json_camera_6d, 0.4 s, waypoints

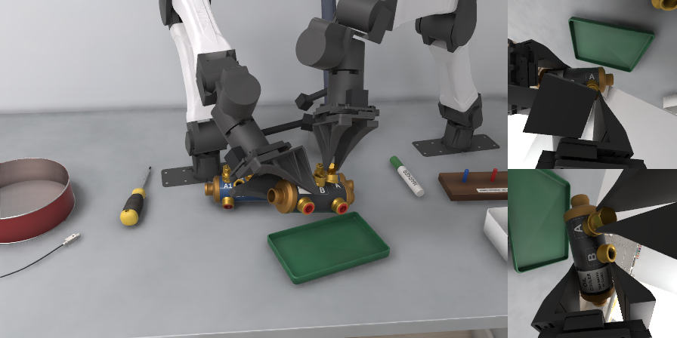R 82 44 834, 50 83 -23, 46 -49 -74, 53. L 130 -9 862, -3 100 -1, 96 3 29, 17. Camera 636, 0 -83 -55
{"right": {"position": [0.082, 0.044, 0.834], "rotation": [0.730, -0.266, 0.629, 0.462, -0.486, -0.742], "gripper": 0.053}, "left": {"position": [0.130, -0.009, 0.862], "rotation": [-0.293, 0.000, 0.956, 0.956, 0.032, 0.293], "gripper": 0.017}}

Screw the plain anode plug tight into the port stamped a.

{"right": {"position": [0.082, 0.044, 0.834], "rotation": [0.730, -0.267, 0.629, 0.461, -0.486, -0.742], "gripper": 0.042}, "left": {"position": [0.130, -0.008, 0.861], "rotation": [0.005, 0.010, 1.000, 0.999, 0.034, -0.005], "gripper": 0.034}}
